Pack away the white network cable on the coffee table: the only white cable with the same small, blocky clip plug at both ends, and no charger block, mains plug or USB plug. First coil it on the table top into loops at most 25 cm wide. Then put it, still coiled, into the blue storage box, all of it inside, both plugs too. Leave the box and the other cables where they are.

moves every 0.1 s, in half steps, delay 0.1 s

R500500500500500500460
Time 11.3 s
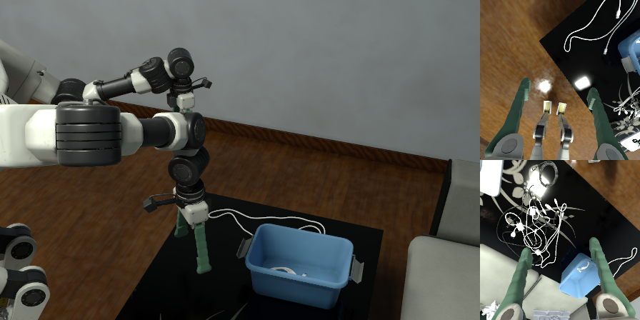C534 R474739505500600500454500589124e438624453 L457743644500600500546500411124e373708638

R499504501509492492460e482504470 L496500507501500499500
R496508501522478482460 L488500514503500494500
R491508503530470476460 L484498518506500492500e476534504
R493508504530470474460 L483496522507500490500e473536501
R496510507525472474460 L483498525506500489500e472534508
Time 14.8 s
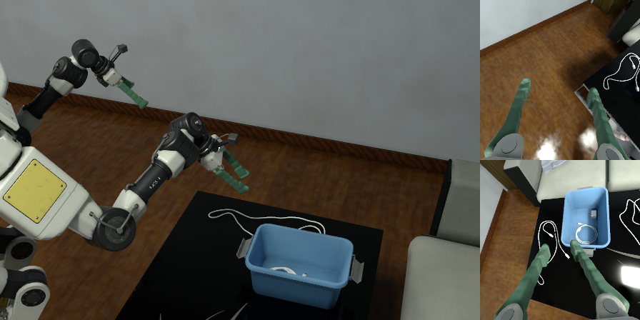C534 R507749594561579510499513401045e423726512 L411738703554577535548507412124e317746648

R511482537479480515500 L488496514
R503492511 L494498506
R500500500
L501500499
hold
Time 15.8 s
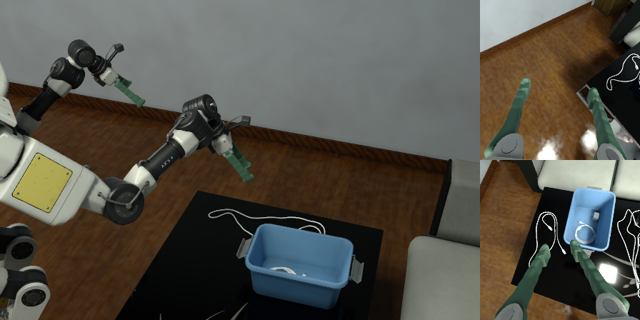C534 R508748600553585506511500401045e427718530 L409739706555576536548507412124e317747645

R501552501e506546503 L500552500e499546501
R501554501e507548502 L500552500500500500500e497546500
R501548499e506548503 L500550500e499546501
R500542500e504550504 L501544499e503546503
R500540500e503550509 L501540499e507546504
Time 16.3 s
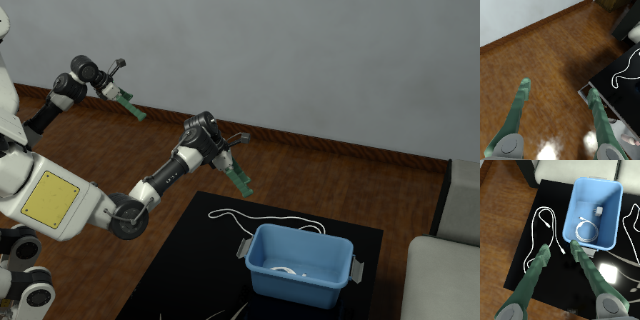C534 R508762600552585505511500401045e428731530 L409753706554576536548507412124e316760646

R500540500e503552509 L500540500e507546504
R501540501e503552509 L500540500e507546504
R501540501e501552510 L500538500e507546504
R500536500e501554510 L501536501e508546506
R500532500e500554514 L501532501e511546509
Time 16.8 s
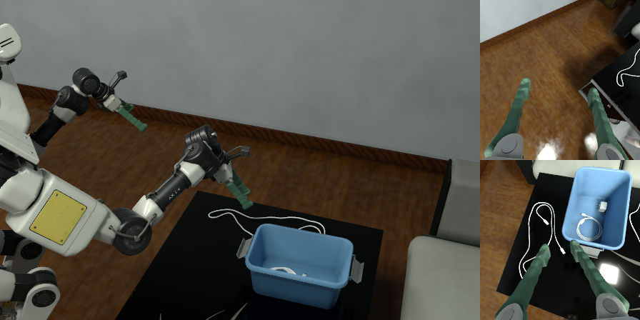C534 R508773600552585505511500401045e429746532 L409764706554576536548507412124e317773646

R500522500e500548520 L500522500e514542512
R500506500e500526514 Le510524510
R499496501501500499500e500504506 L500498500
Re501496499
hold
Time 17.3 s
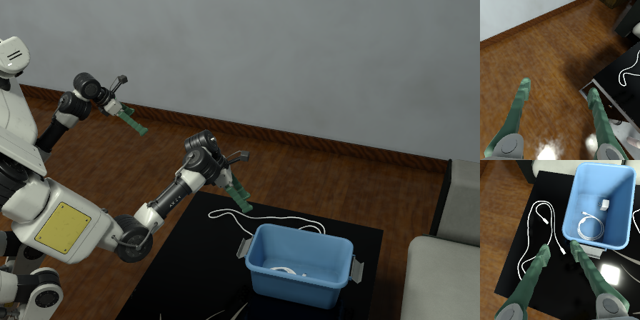C534 R508775600553585506511501401045e429755536 L409767706555576536548507412124e320781649

R501506499
R501506499
R503522500
R506546503
R511574506
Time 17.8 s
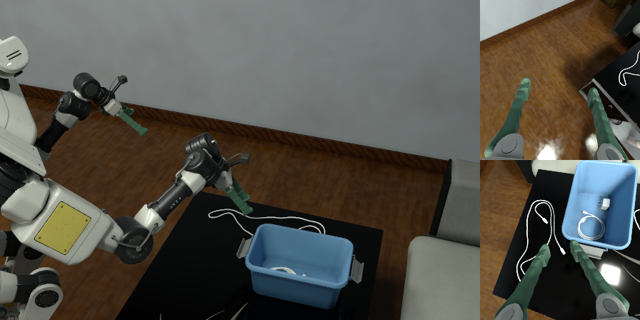C534 R509779600553585506511500401045e429755534 L409768706554576536548507412124e320780649

R513594507500500500500
R513604504
R513604504
R510586504
R507562504
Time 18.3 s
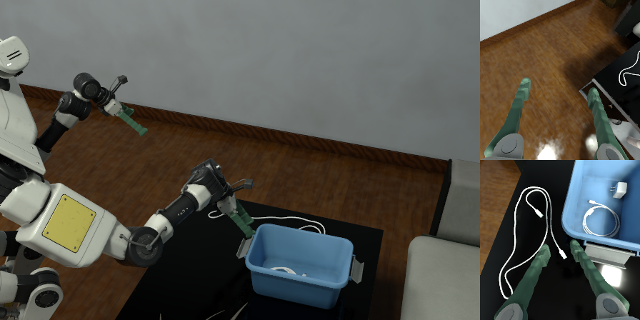C534 R512805602553585504510499400045e436752524 L409768706554576536548507412124e320780649

R504532501500498500500
R501510501
hold
hold
R492520497
R482542495
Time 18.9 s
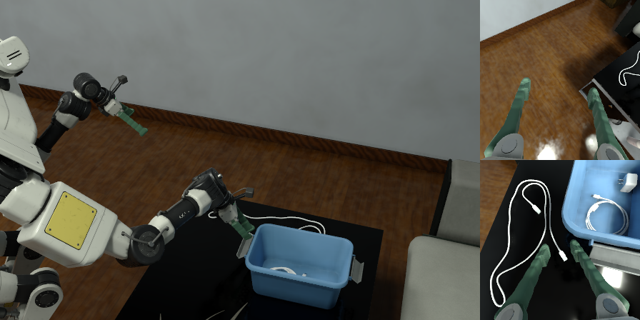C534 R513811602553585505511499401045e438750523 L409768706554576536548507412124e320780649

R483556497
R489558497
R494552497
R499542499
R500526500
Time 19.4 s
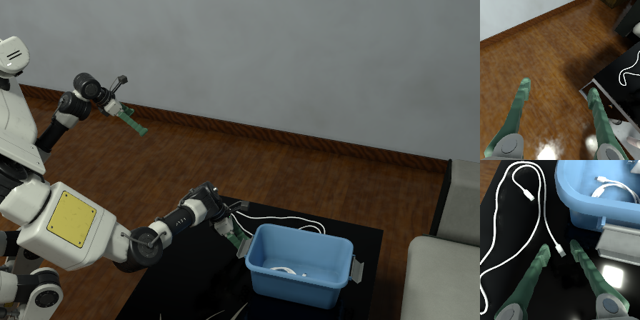C534 R509824601553585505511499401045e437752522 L409768706554576536548507412124e320780649

R499526499
hold
hold
hold
hold
R499526499499500501490
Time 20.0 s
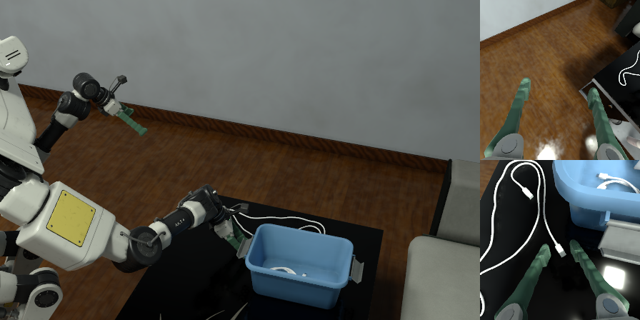C534 R510825602553584506511500401044e437752522 L409768706555576536548507412124e320780649

R499526499499500501490
R499526499499500501490
hold
R500526494499500501490
R500526494499500501490
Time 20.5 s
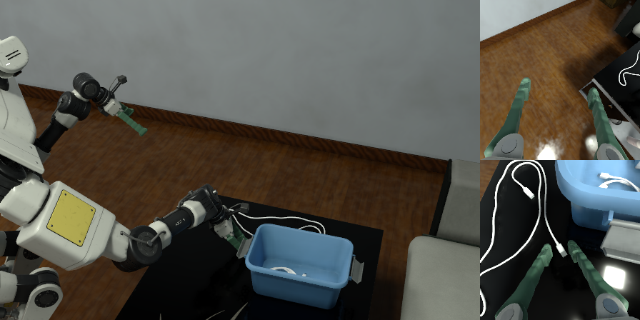C534 R509825602553584506511500401035e437752522 L409768706555576536548507412124e320780649

R500526494499500501490
hold
R499526496499500501490
R499526496499500501490
R500524494499500501490
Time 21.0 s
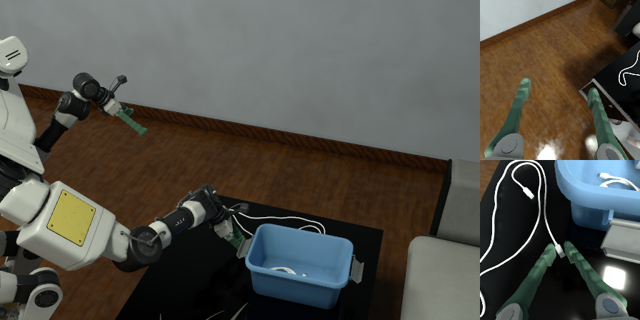C534 R510825602554584506511500401018e437752522 L409768706555576536548507412124e320780649

R499524493499500501491
R499524493497500503493
R499524493497500503494
R497522494499500501494
R497522494499500501494
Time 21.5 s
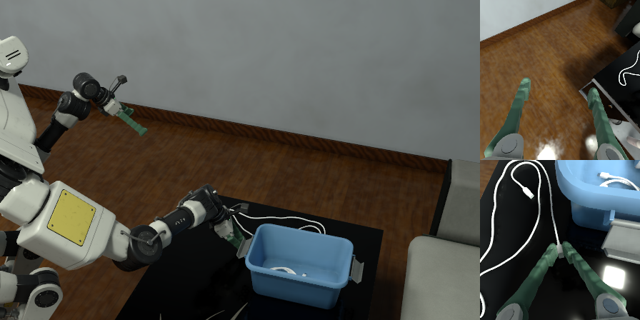C534 R510826602553584505510500401011e437752523 L409768706555576536548507412124e320780649

R497506494500502506500
R496476496503506509500
R493440498505510511500e486512508
R490412501505514514500
R486402503507518516500
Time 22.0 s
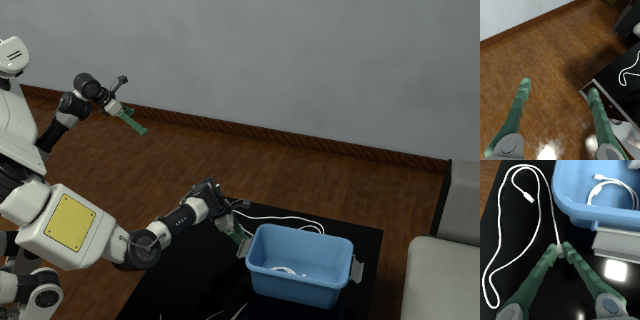C534 R508817602548588506505504400011e435754523 L409768706554576536548507412124e320780649

R482396504508522514500
R477390502510522510500
R474388502516520502500
R472390502523520495500
R469390499527520491500
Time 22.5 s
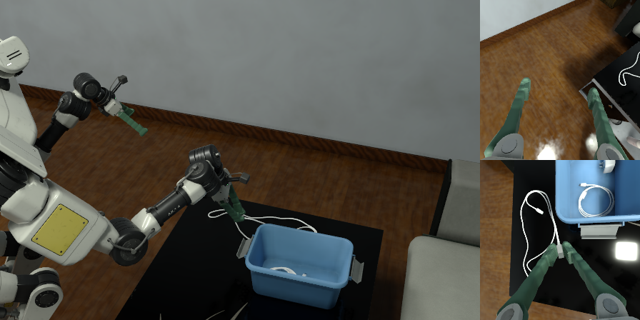C534 R503788603542590510487517402011e425758536 L409768706554576536548507412124e320780649

R466388499531518486500
R466388502534516481500
R463390502536516477500
R460390502536516477500
R459388504536516477500
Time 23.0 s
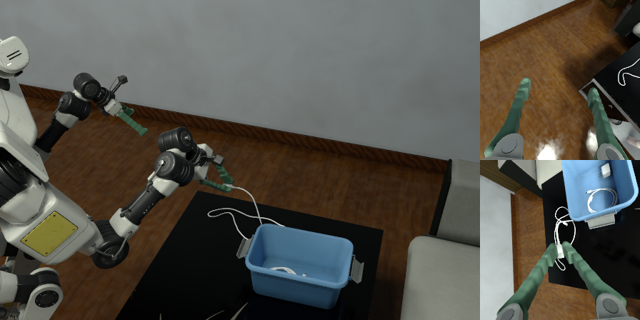C534 R493758603559576529478550416011e412765541 L409768706554576536548507412124e320780648

R457388505534514478500
R456390503536512479500
R455388505537512481500
R455388505539510482500
R453388503540508484500
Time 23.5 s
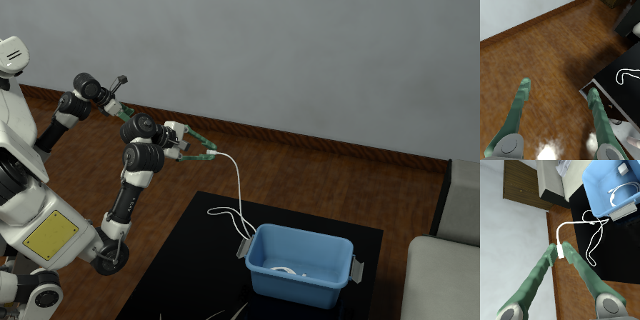C534 R481728604576550542481578441011e412767536 L409768706554576536548507412124e320780648

R452394505538506485500
R455402505536504485500
R460412505533502485500e537476498
R465426504529502486500e535476502
R474448502519500490500e528480500
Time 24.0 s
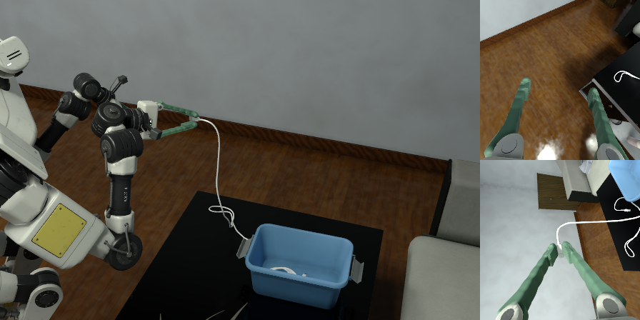C534 R469701605583523551491595471011e421761535 L409768706554576536548507412124e320780649

R490476501507500496500
hold
hold
hold
R491512517514498512500
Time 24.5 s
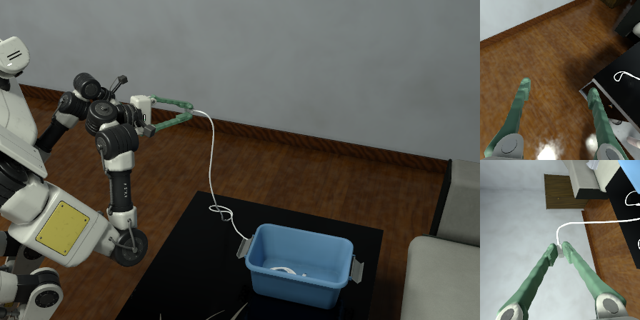C534 R466697605584518552494597477011e425759535 L409768706554576536548507412124e320781649

R482524534531498526500
R479536556542498540500
R482548573549500553500
R490554585548506562500
R503556589547510566500
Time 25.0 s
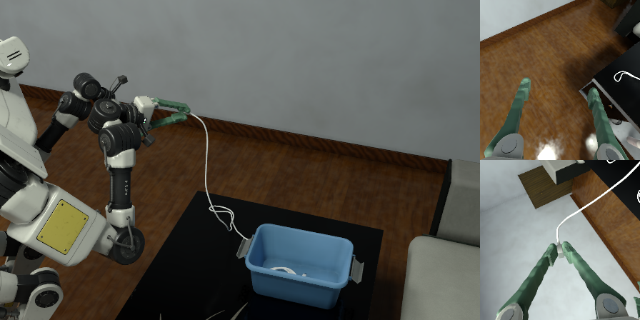C534 R462706619576527559460591510011e422760537 L409768706554576536548507412124e320781649

R520558589543516567500
R532558585538522566500
R548558576533528563500
R561558566529532561500
R574558554524538560500
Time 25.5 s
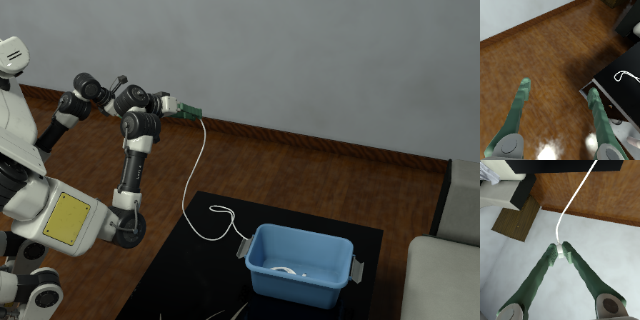C534 R471721641565550557424543548011e422755547 L409768706554576536548507412124e320781649

R581558541520542558500
R589558526517546555500
R590558510516550551500
R591558493516554546500
R590558478519556540500
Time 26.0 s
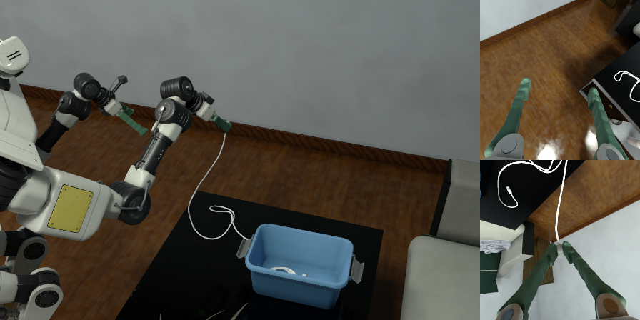C534 R493738650553573543443494582011e425743559 L409768706554576536548507412124e320781649

R584558460523558533500
R576558449528558529500
R565560435528558526500
R554562426526558525500
R540562420526558525500
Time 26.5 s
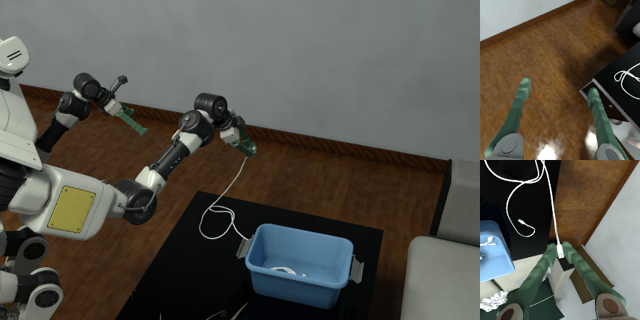C534 R513754637549581533498463593011e430740556 L409768706554576536548507412124e320781649

R526562417525560526500
R509562414521560527500
R494560416521560527500
R479562420524562524500
R466564427526562522500
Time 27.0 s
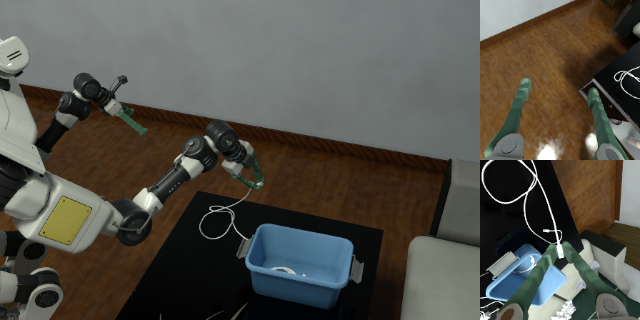C534 R517771615544586526556451566011e427750547 L409768706554576536548507412124e320781649

R453566434528560520500
R443564444528560520500
R434566458528560523500
R431568469526558525500
R428568483524554524500
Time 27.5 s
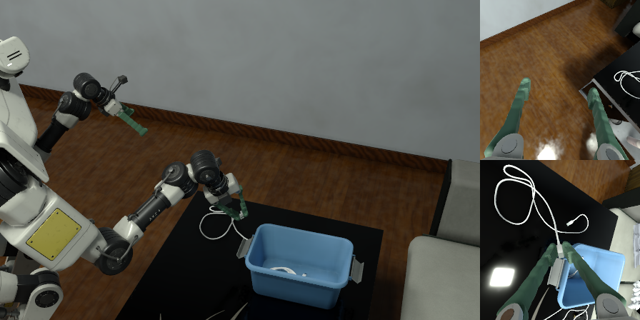C534 R502789599541588526589456509011e414766535 L409768706554576536548507412124e320781649

R427568496518546524500
R428570511507526524500
R432570521498506521500
R443564527494498520500
R456560529493498518500
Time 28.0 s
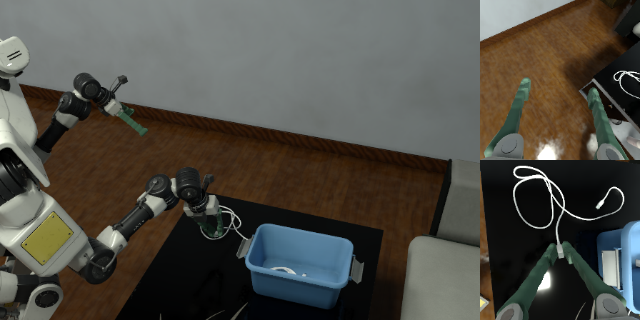C534 R483807600529593523595475481011e403772533 L409768706554576536548507412124e320781649

R464558535490498518500
R470556538488500517500
R480546531491500514500
R487534521493500510500e502486526
R493518510e501494510
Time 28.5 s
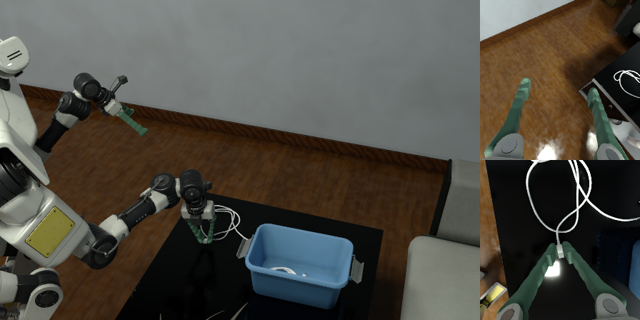C534 R475822609514598515598489483011e402769543 L409768706554576536548507412124e320781649

Re499500501
R500502500501500501500
hold
hold
hold
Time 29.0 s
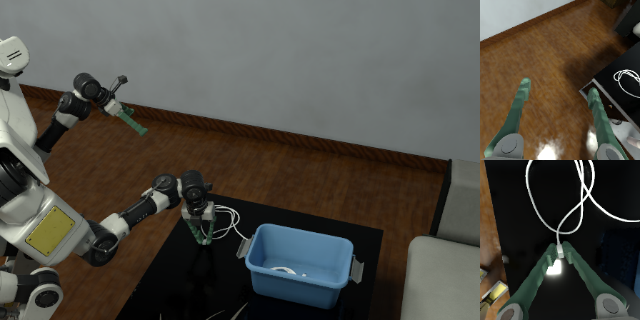C534 R475823610512598514598490483011e402768545 L409768706554576536548507412124e320780649

R500500500500498500529
hold
R500500500500500500500
hold
hold
hold
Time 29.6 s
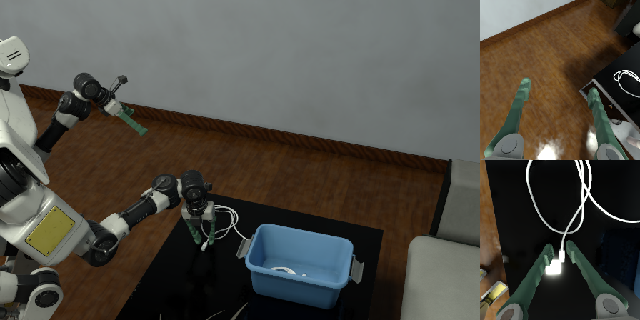C534 R475823610512598514598490483034e402768544 L409768706554576536548507412124e320780649

R500490500499488499500
R500474500496466496500
R500462500493440490500
R501460501492418486500
R500460500489404486500
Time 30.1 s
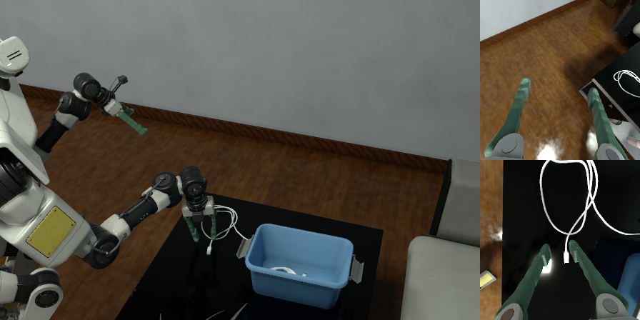C534 R475818610513598514599486509040e404768542 L409768706554576536548507412124e320780649

R500460500489400486500
R501458501490402484500
R501460501489402483500
R503466503488402484500
R506476503488402484500
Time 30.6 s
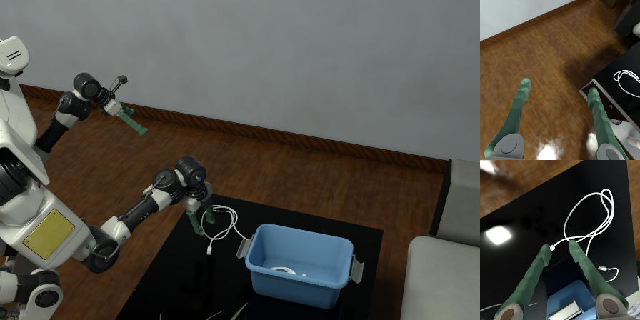C534 R475807610514598516549479585040e404769540 L409768706554576536548507412124e320780649

R507486504486402483500
R507494504486402483500
R507498504486402483500
R507500504488402481500
R508500506488402481500
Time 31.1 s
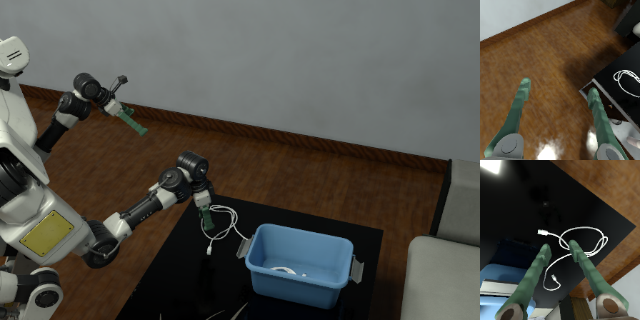C534 R476803611515597517457490590040e404767544 L409768706554576536548507412124e320780649

R508500506486402483500
R508500506485402481500
R508500506486402480500
R508500506486402480500
R510500507485402481500e524478516
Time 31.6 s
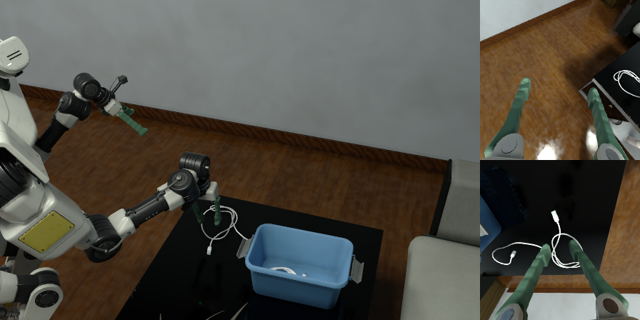C534 R479804613515597519402512518040e406765547 L409768706554576536548507412124e320780649

R510500507485402481500e529474516
R510500507485402481500
R511500506486402480500
R511500506486402480500
R510500507485404481500
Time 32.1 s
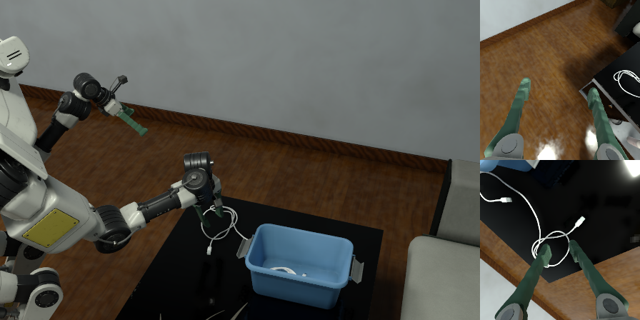C534 R481804615516597520432525431040e413759550 L409768706554576536548507412124e320780649

R510498507483404480500
R510498507485402479500
R511500506486402480500e550472480
R511500506485404481500e543474481
R511500506485404481500e540476481
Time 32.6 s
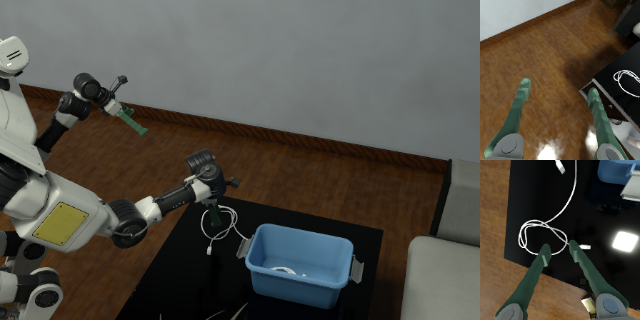C534 R484803616517596521521517404040e425752547 L409768706554576536548507412124e320780649

R508500506486414483500e529482484
R507500504489434486500e511492492
R504500504494458491500e501500499
R503500500499482496500
hold
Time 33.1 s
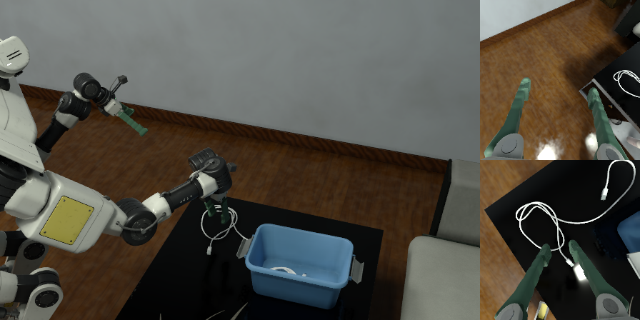C534 R486804618516596521579500439040e431748544 L409768706554576536548507412124e320780649

R500500500500500500500
hold
hold
R499530501499518504500e486514500
R497560503494532508500e482518498
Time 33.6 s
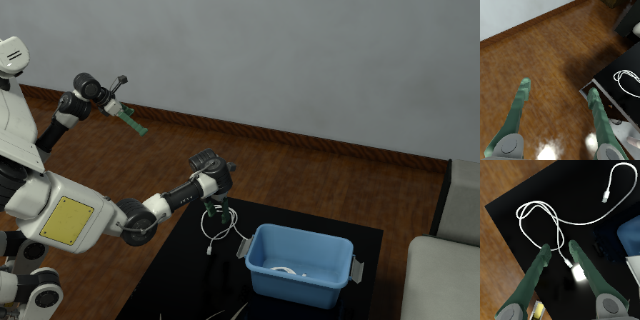C534 R486804618516596521580500440040e431748544 L409768706554576536548507412124e320781649

R496578501494532508500
R499578501496526504500
R501568499499516501500
R501552499
R500534500
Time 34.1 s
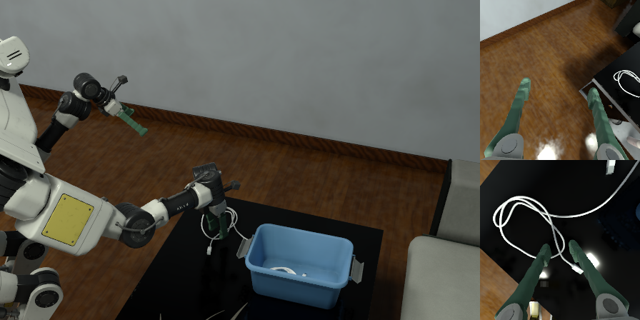C534 R486822618514598513564501423040e430750543 L409768706554576536548507412124e320780649

R500520500
R501510499
hold
R501510499500500500503
R501510499500500500503
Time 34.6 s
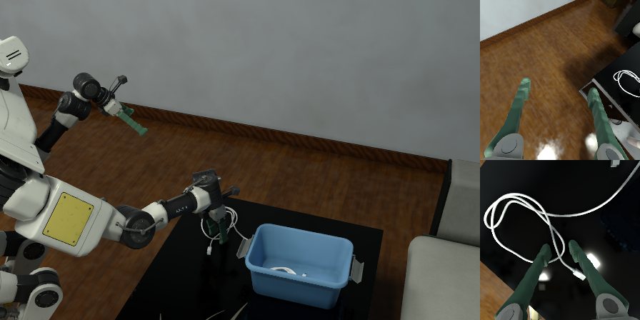C534 R486826618515598513563500423040e430750542 L409768706554576536548507412124e320780649

R501508499500500500503
hold
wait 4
R501510496500500500490
R501510496500500500490
R501510496500500500490
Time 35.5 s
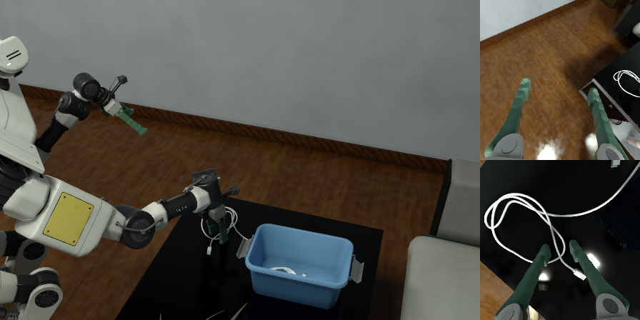C534 R486826618516598513563500423042e430750542 L409768706554576536548507412124e320780649

hold
R499508501501500501464
R499508501
hold
hold
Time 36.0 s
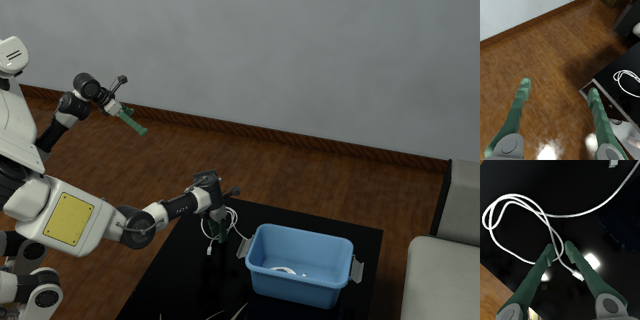C534 R486826618515598513563500422015e430750542 L409768706554576536548507412124e320780649

hold
hold
hold
hold
R499490501
R497466500499502501500
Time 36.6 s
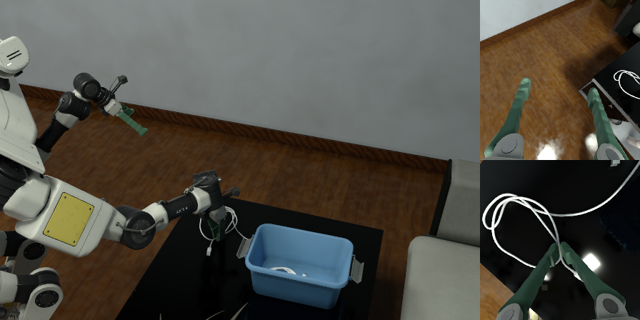C534 R486827618515598513563501422003e430751542 L409768706554576536548507412124e320780649

R497442500497504497500
R496428501496504487500
R494418500498506480500e467524509
R493410498499510476500e457530513
R492414497503516477500
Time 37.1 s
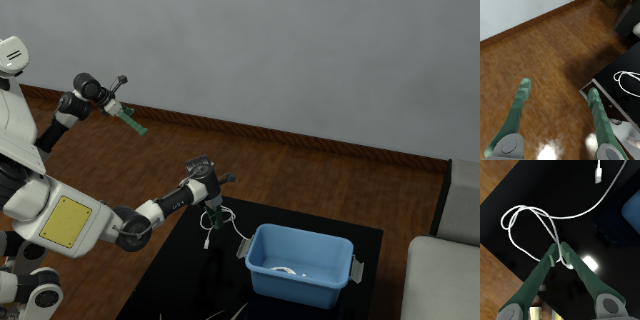C534 R485811618524596512561495421003e426754543 L409768706554576536548507412124e320780649

R493430498509522480500
R496454499510520487500
R497480500
hold
hold
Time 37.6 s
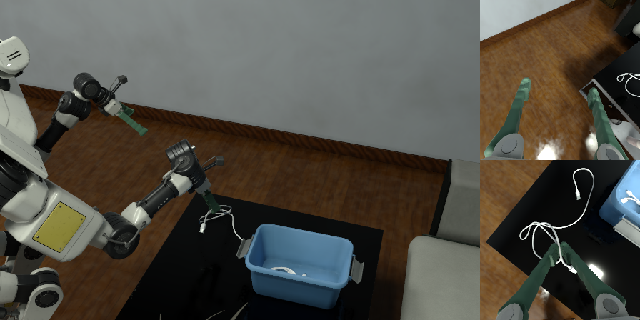C534 R483796618539591514548493412003e418759544 L409768706554576536548507412124e320781649

hold
R499476499507512493500
R496450499516522485500
R490424498522520471500
R486404497525514459500
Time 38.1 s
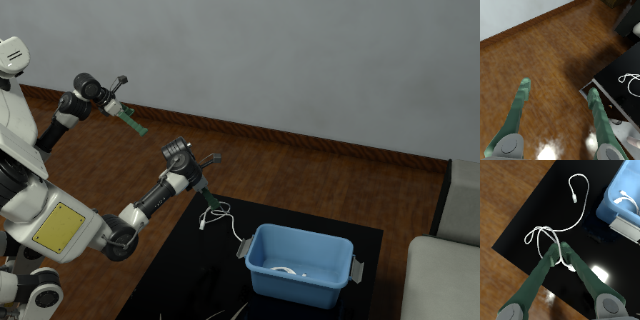C534 R483790618545588515540496408003e417761542 L409768706554576536548507412124e320781649

R483394497523504452500
R483392497522498451500
R483396497516498454500
R483396497514498456500e564444474
R482394498512498463500e538462496
